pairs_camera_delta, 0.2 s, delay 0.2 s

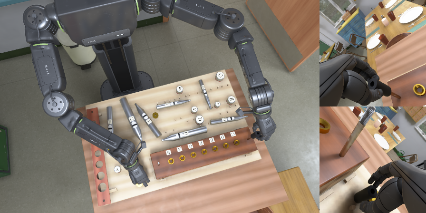R -73 298 1037, 1 33 94, 50 81 -29, 35, tips 13 16 104, 20 63 105, 5 63 105, -8 34 56, -18 33 50. L 390 108 958, 3 36 93, -51 -80 32, 14, tips 13 -26 104, 20 -53 105, 6 -52 105, -8 -36 47, -18 -35 42. Base. Camera 1133, -1 -33 -94

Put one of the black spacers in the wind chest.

R: position x=+0 y=+0 z=+0 grip=+1 thumb thumb_x=+0 thumb_y=+0 thumb_z=+0 index index_x=+0 index_y=+0 index_z=+0 middle middle_x=+0 middle_y=+0 middle_z=+0 ring ring_x=+0 ring_y=+0 ring_z=+0 little little_x=+0 little_y=+0 little_z=+0 | L: position x=+0 y=+14 z=+41 grip=-14 thumb thumb_x=+1 thumb_y=-14 thumb_z=-4 index index_x=-1 index_y=+9 index_z=-3 middle middle_x=-1 middle_y=+7 middle_z=-3 ring ring_x=+0 ring_y=+1 ring_z=+0 little little_x=+0 little_y=+0 little_z=+0 | base forward=+0 left=+0 turn_left=+0.0
